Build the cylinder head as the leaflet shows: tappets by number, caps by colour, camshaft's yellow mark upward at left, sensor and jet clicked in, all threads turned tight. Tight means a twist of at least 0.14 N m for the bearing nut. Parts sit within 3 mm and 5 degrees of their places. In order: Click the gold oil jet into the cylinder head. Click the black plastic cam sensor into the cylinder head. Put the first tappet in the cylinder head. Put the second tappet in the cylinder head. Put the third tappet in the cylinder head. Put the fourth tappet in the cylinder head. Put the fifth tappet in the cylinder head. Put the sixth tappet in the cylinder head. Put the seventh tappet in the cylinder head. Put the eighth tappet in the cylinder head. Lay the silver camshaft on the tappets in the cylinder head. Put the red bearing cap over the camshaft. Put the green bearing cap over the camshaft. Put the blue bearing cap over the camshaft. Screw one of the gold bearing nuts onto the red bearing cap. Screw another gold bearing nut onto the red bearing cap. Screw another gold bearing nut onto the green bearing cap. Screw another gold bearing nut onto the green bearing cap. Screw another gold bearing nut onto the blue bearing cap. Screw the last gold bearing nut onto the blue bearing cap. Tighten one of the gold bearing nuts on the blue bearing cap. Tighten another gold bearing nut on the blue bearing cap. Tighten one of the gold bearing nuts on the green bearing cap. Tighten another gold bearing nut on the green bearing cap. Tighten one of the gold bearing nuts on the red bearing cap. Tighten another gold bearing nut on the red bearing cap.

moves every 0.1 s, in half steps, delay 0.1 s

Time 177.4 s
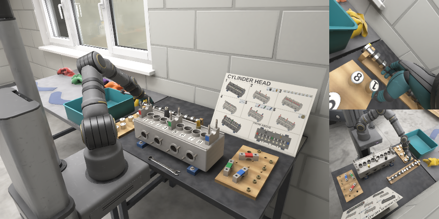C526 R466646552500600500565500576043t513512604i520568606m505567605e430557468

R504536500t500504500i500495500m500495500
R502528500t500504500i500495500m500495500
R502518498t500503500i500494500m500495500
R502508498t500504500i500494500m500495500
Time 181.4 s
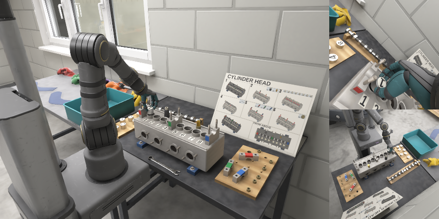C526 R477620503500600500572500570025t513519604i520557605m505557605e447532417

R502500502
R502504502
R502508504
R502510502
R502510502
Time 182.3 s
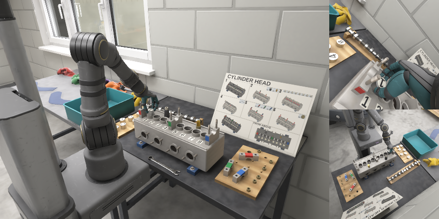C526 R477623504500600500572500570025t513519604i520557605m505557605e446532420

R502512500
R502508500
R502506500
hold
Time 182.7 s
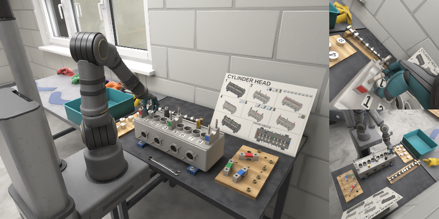C526 R477625504500600500572500570025t513519604i520557605m505557605e446532422

hold
Rt500513497i499493498m501494498
Rt500506499i500497499m500498499
Rt500499500i500501500m500501500
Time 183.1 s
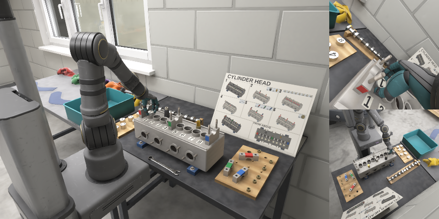C526 R477625504500600500572500570026t513519604i520557605m505557605e446532422

R502498500
R502484500t500499500i500502500m500502500
R500466500t500498500i500503500m500502500
R496434502t500496500i500505500m500505500
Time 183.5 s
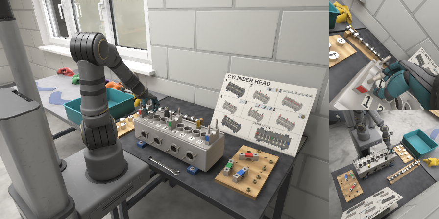C526 R477623504500600500572500570030t513517604i520559605m505559605e446532420

R490412507t500491500i500511500m500510500
R467404520500496500500m500510500
R442418532500490500500
R417464546500480500500
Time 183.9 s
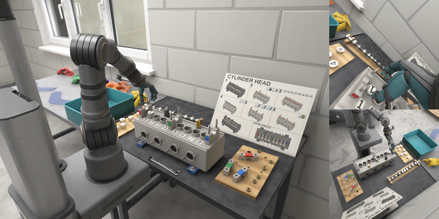C526 R471607507500600500570500571048t512509604i520570605m505569605e449532413

R406512553500472500500
R404554555500466500500
R406572553500466502500
R411580551500466502500m501500500
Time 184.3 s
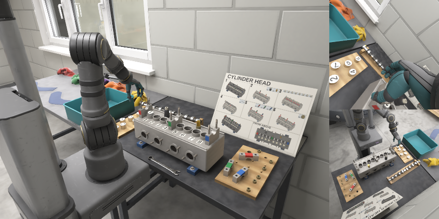C526 R456611515501600500557500582050t513508604i520570605m505570605e446532419

R413584548500464502500
R423594544500464502500
R437602537502466502500
R460600525502474502500
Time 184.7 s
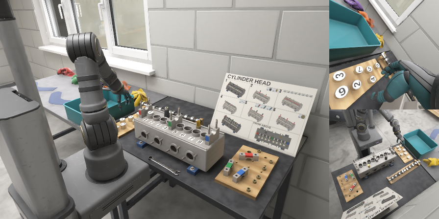C526 R441627524500600499538501592050t513508604i520570605m506570605e438534433

R477588514502480500500
R492566505
R500542500
R504522500
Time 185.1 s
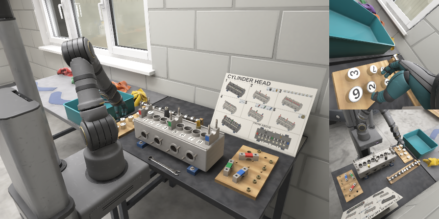C526 R436643526501600500527500596050t513508604i520570605m506570605e427540445

R504512500
hold
hold
hold
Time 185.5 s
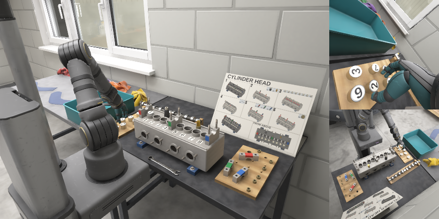C526 R436645526500600500528500596050t513508604i520570605m506570605e425541446

R504512500t500503500i500497500m500498500
R504526500t500505500i500495500m500495500
R502536500t500505500i500495500
R502536500t500505500i500495500m500495500
R502530500t500504500i500495500m500496500
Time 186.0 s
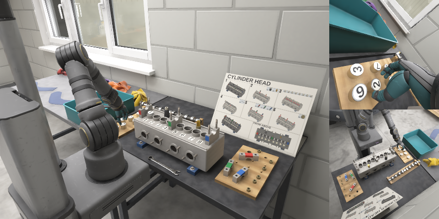C526 R436648526500600500528500596042t513512604i520566605m506566605e420544449

R504522500t500504500i500495500m500496500
Rt500504500i500495500m500496500
R502504500t500504500i500495500m500496500
Rt500504500i500495500m500496500
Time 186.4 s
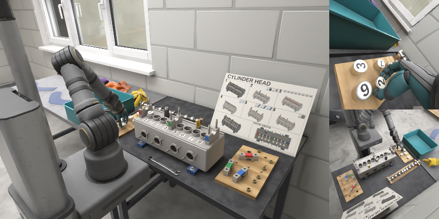C526 R437653526500600500528500596031t513517605i520559605m506561605e415548451

Rt500501500i500499500m500496500
Rt500499500m500496501
Rt500501500i500498500m500500501
Rt501509498i499495499m500498499
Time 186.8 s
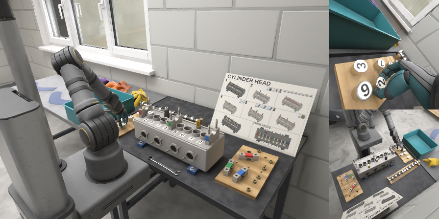C526 R436653526500600500528500596029t513516605i520558606m506557606e415548451

R502496498t501515497i499493499m499496498
R502484498t501516496i499492498m499494497
R502464500i499491498
R502432500500500502500t501515497m500493498
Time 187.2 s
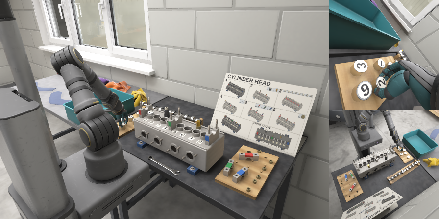C526 R436652526501600500528500596025t512519604i520557606m505557605e418546450

R504402500e602440448
R504376500500502500500t502517496i498490497m500493498
R504366498
R510364493498504500500m500493497
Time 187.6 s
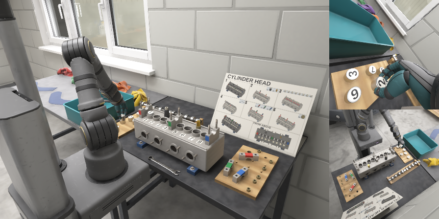C526 R437634526500600500528500596025t512519604i520557606m505557605e435536438

R521368486
R538374477500504502500
R556386466500504500500
R577408454500504500500
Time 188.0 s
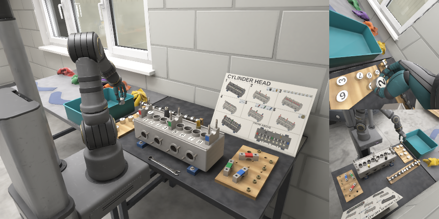C526 R441610523500600500530500595025t512519604i520557606m505557605e442532424

R594432443
R610460436500504500500
R615480431
R617498429498504500500e530510440
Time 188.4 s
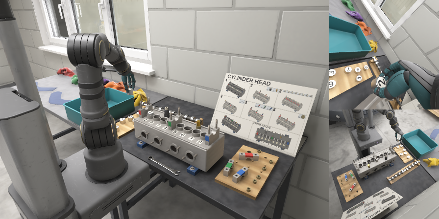C526 R458599513500600501532499595025t512519604i520557606m505557605e447532410

R615512431498504500500
R604538436498504500500
R590566445
R563584461500504498500
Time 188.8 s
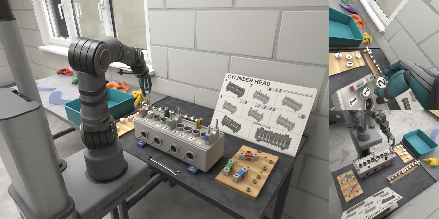C526 R478603501499600500535500594025t512519604i520557606m505557605e452534403

R539586479
R517568491
R506546498
R502526500
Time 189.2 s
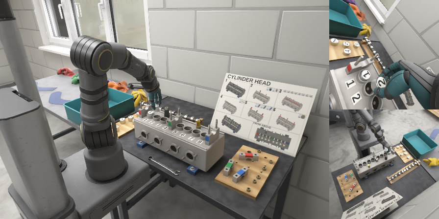C526 R484616497500600500536500593025t512519604i520557606m505557605e452533406

R502514502
R502508500
R502504500
hold
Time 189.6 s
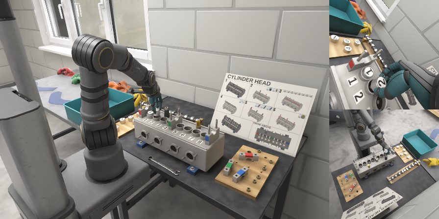C526 R484620497500600500536500593025t512519604i520557606m505557605e452533409

hold
hold
R500502500
R500506502
R502510502
